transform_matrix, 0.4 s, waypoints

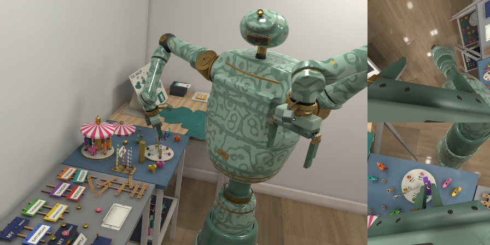R 113 -434 149, -33 18 -93, 47 88 0, 13. L 300 350 503, 0 0 -100, 0 -100 0, 110. Base. Camera 1086 779 948, -61 -67 -42, -76 64 11
right matrix: -0.818 0.470 -0.332 0.113 0.434 0.883 0.180 -0.434 0.377 0.003 -0.926 0.149; gripper: 0.013
left matrix: 1.000 0.001 0.001 0.300 0.001 -1.000 0.001 0.350 0.001 -0.001 -1.000 0.503; gripper: 0.110
base: 0.000 0.000 0.000

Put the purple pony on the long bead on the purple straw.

right matrix: -0.819 0.469 -0.331 0.113 0.434 0.883 0.178 -0.434 0.376 0.002 -0.927 0.142; gripper: 0.008
left matrix: 1.000 0.001 0.000 0.300 0.001 -1.000 0.001 0.350 0.000 -0.001 -1.000 0.503
